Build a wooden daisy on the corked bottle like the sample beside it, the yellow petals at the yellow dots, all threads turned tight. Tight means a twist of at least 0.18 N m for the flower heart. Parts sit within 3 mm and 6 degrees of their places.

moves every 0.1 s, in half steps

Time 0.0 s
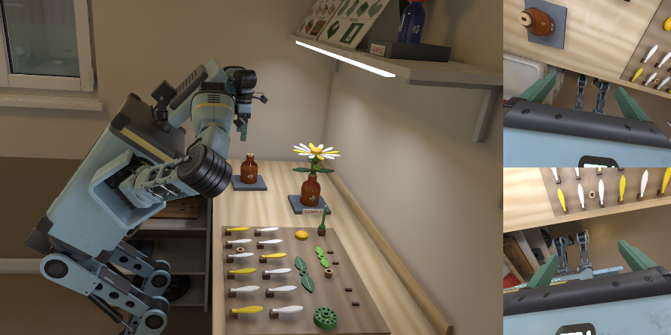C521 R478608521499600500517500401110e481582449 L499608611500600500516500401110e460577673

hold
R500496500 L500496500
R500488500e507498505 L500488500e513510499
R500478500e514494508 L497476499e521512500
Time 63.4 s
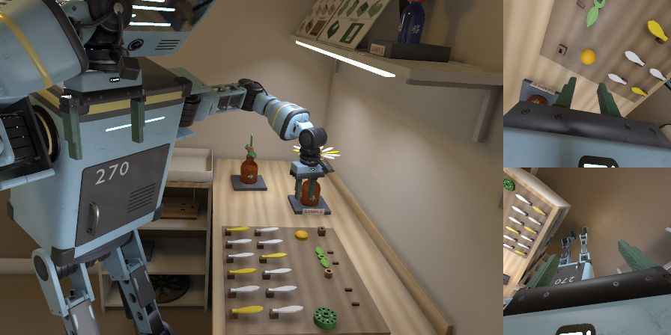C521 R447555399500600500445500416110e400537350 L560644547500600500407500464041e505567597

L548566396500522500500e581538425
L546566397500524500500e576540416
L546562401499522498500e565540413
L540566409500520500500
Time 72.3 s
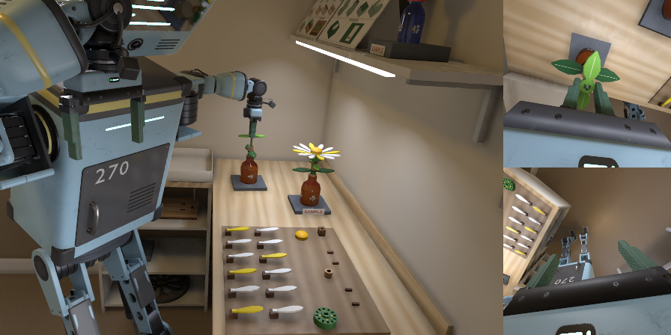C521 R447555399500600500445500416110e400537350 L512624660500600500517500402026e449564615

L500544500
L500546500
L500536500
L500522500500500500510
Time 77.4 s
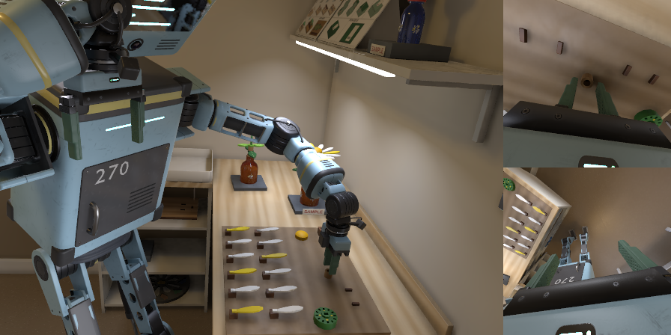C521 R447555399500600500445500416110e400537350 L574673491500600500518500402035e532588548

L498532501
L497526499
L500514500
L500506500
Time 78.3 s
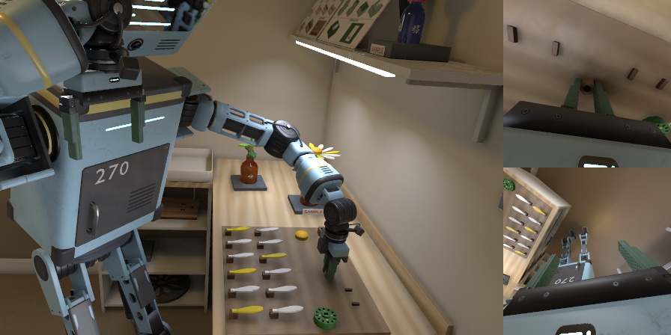C521 R447555399500600500445500416110e400537350 L574678491500600500518500402024e532590547

hold
hold
hold
L498480501
L497458506500498500500
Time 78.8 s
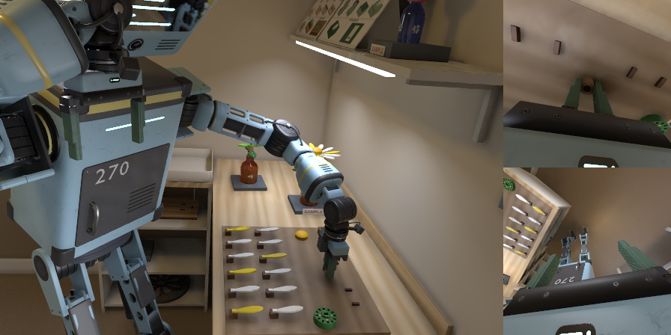C521 R447555399500600500445500416110e400538350 L574675491500600500518500402023e532589547

L485432530500494500500
L467418554500492500500
L457414576500488500500
L451420591498486501500
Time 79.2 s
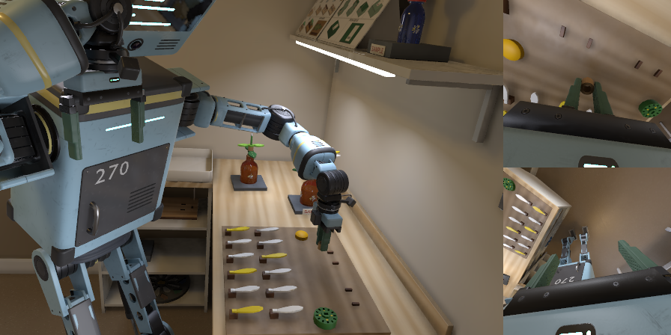C521 R447555399500600500445500416110e400537350 L567658504501600500525500403023e529581564

L449430599499484503500
L451436603501484502500
L452440607501484502500
L453444609501484502500
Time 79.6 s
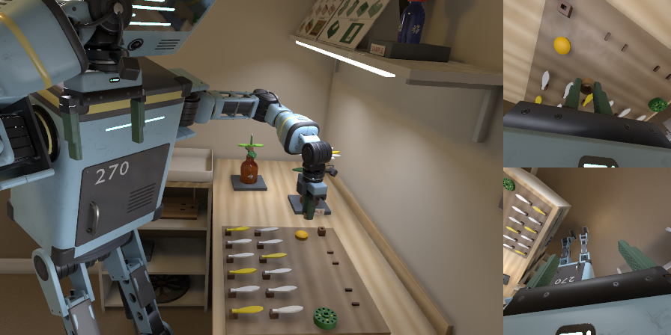C521 R447555399500600500445500416110e400538350 L557644526501600500536500407023e517572586

L455448612501484502500
L455454612501486502500
L456456614500486500500e400470570
L457460616500484500500
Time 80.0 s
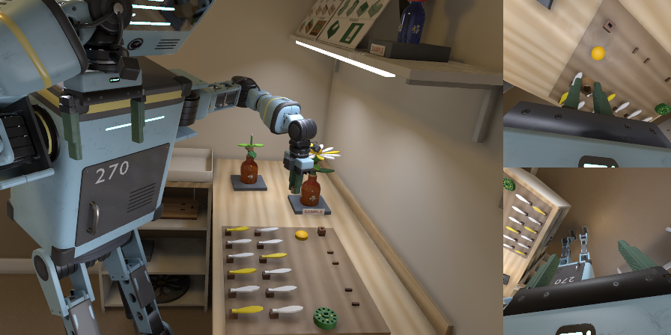C521 R447555399500600500445500416110e400537350 L548634551501600500546499411023e497564603

L458462618500484500500
L459466619501486502500
L459466617501486502500
L460470618501484502500
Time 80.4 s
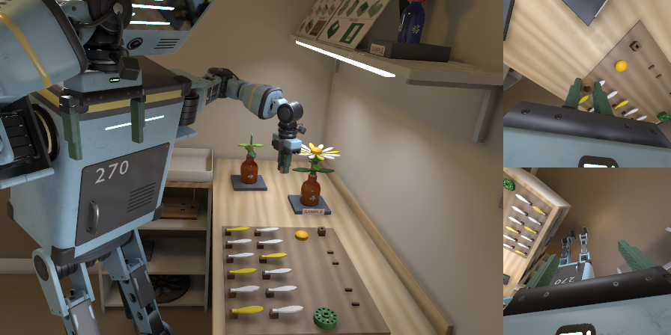C521 R447555399500600500445500416110e400537350 L540627576500600500556500417023e475559612

L461472620500484500500e411490515
L461472620500486500500e419494508
L461474620500486500500e430494504
L462476622501486502500e443492501
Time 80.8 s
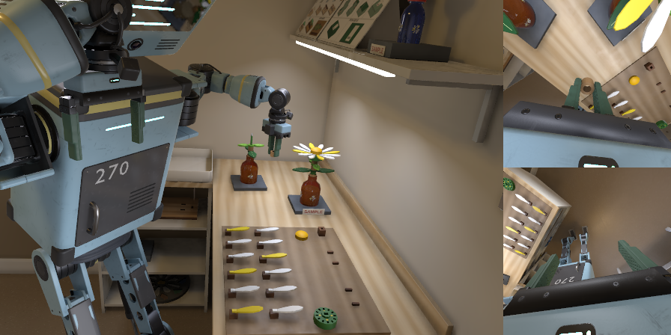C521 R447555399500600500445500416110e400538350 L532621603500600500564500424023e457557615

L464478621500484500500e453494500
L463480623500484500500e464496498
L465480622502486499500e476496498
L465480622503486501500e486498499
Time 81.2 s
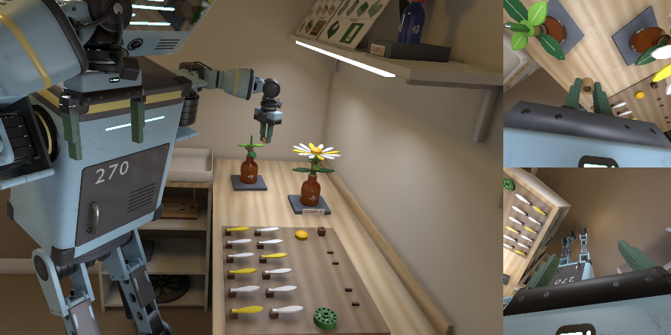C521 R447555399500600500445500416110e400537350 L524617629500600500572499431023e449556614

L463480623503486501500
L467484621500486500500
L470486615500486500500
L473488604503488501500
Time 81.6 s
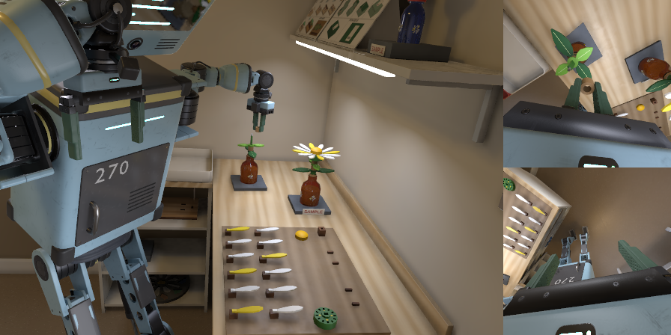C521 R447555399500600500445500416110e400537350 L517614655500600499579499439023e450556615

L479496582503492501500
L484506560503494501500
L493512532
L500512512
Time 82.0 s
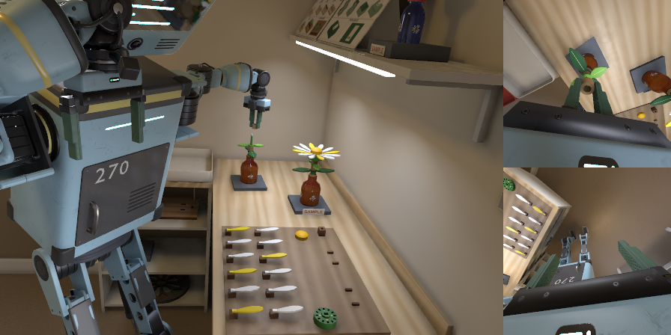C521 R447555399500600500445500416110e400537350 L514615666500600500582500442023e456558615

L503506501500500500500
hold
hold
hold
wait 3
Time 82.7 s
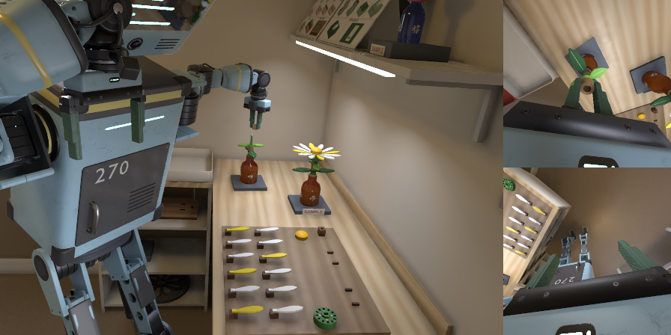C521 R447555399500600500445500416110e400537350 L515615666500600500582500442023e456558615

L493506488
L488512475
L485518474
L487520478
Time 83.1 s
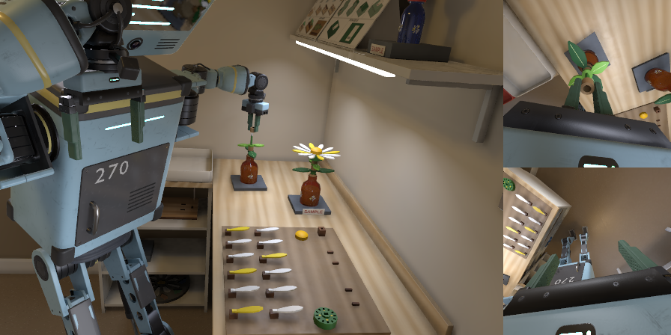C521 R447555399500600500445500416110e400537350 L512618662500600500582500442023e451558615

L495522487
L500524496
L500520500
L500514500
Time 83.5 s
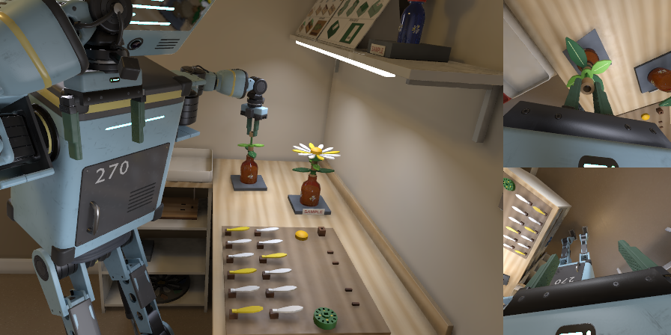C521 R447555399500600500445500416110e400537350 L512622660500600500582500442023e449560615

hold
L500502500
hold
hold
L500514500
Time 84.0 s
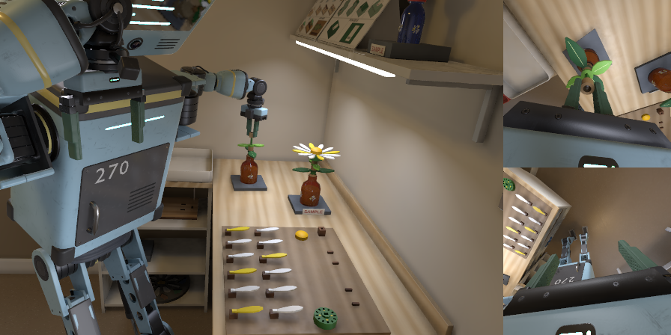C521 R447555399500600500445500416110e400537350 L512623660500600500582500442023e449560615

L500528500
L500536500
L500536500
L500528500
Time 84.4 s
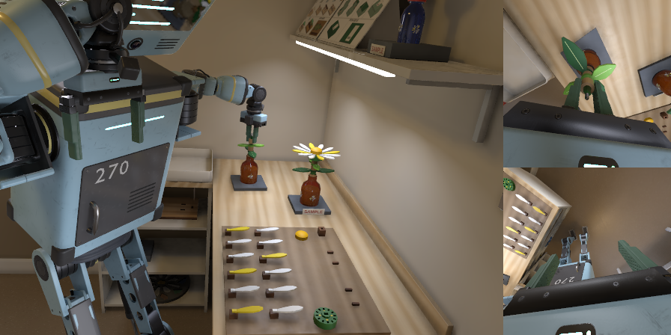C521 R447555399500600500445500416110e400537350 L512631660500600500582500442023e450563615

L500518500500500500510
L500508500500500500509
hold
L500502500
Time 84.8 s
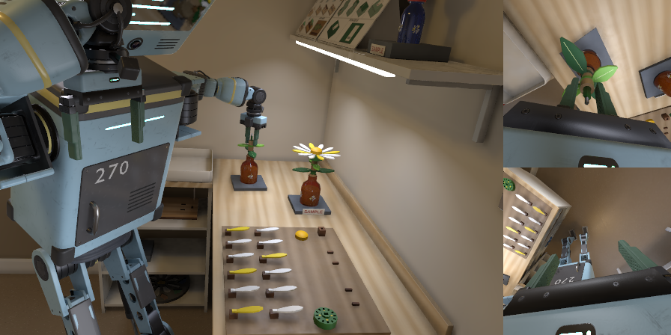C521 R447555399500600500445500416110e400537350 L512632661500600500582500442032e450564615

hold
hold
hold
L500480500
L501456497
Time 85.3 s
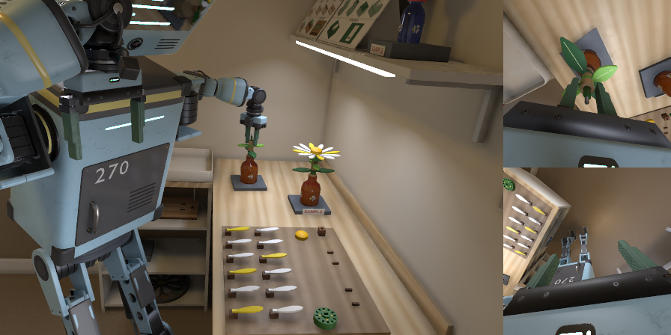C521 R447555399500600500445500416110e400537350 L512631660500600500582500442032e450564615

L506432478
L510420454500502500500
L519440422500504500500
L528470393500504500540e474484495
